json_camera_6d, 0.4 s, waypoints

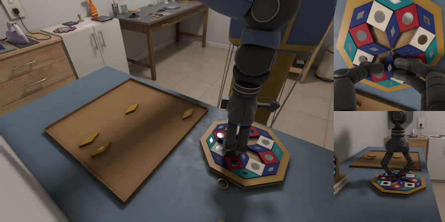R 196 89 544, 5 77 64, -26 63 -73, 20, tips 0 -23 159, 15 19 159, -15 20 161. Camera 461, -5 -76 -64
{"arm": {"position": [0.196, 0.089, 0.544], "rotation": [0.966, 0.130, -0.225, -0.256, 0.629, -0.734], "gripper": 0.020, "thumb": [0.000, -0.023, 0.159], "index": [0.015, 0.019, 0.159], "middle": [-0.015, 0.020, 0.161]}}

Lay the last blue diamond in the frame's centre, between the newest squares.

{"arm": {"position": [0.195, 0.092, 0.546], "rotation": [0.966, 0.130, -0.225, -0.256, 0.629, -0.734], "gripper": 0.005, "thumb": [0.000, -0.017, 0.156], "index": [0.015, 0.016, 0.157], "middle": [-0.015, 0.014, 0.158]}}
